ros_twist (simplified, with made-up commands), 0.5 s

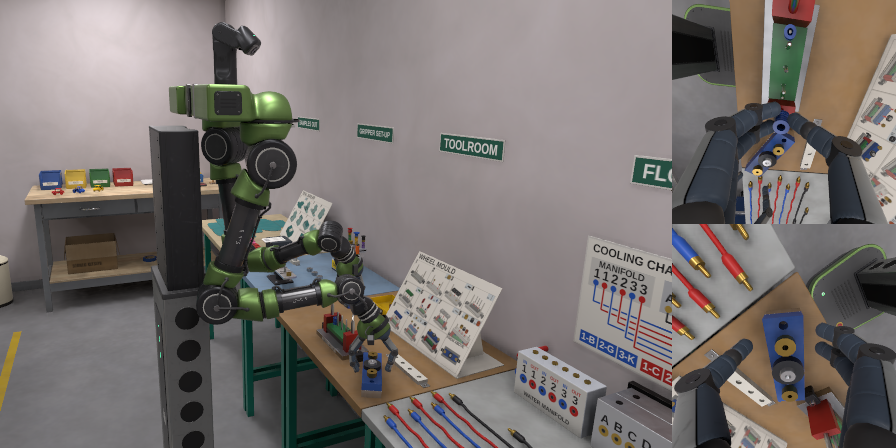R 344 -304 939, 1 0 -100, -86 50 0, 69, tips 0 -44 145, 12 42 147, -12 43 147. L 404 -40 1023, 1 0 -100, 100 2 1, 9, tips 0 12 145, 12 -12 145, -12 -15 146. Base. Camera -322 -1433 1660, 42 87 -24, 90 -43 2

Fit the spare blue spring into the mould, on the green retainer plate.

right_twist: {linear: {x: 0.000, y: 0.000, z: 0.000}, angular: {x: 0.00, y: 0.00, z: 0.00}}
right_gripper: {position: 0.070}
right_thumb: {thumb_x: 0.000, thumb_y: 0.000, thumb_z: 0.000}
right_index: {index_x: 0.000, index_y: 0.000, index_z: 0.000}
right_middle: {middle_x: 0.000, middle_y: 0.000, middle_z: 0.000}
left_twist: {linear: {x: 0.002, y: 0.001, z: -0.065}, angular: {x: -0.01, y: 0.01, z: 0.04}}
left_gripper: {position: 0.000}
left_thumb: {thumb_x: 0.000, thumb_y: 0.000, thumb_z: 0.000}
left_index: {index_x: 0.000, index_y: 0.000, index_z: 0.000}
left_middle: {middle_x: 0.000, middle_y: 0.000, middle_z: 0.000}
cmd_vel: {linear: {x: 0.000, y: 0.000}, angular: {z: 0.000}}
